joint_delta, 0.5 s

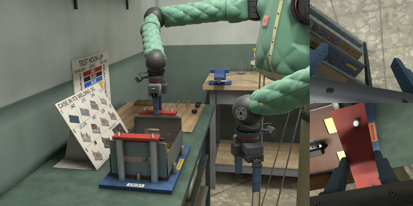R joints 87 37 -110 118 77 -72 -72, 620 -70 186, 0 0 -100, -41 -91 0, 44. L joints 84 83 -123 129 62 -61 53, 454 456 102, 0 0 -100, 0 100 0, 110. Torso joints 910. Base. Camera 871 1358 583, -16 -96 -24, -98 18 -4

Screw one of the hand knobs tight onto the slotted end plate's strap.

R506503505506508494500512 B500500500
